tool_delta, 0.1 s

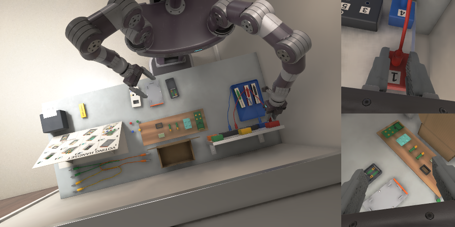R -98 1108 225, 66 63 -41, -35 -23 -91, 94. L 530 1191 83, 13 83 -54, 97 1 24, 26. Base. Camera 1396, 1 100 9, 100 -1 0

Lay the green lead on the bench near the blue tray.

R500500500 L499489474503500504500 B500500500
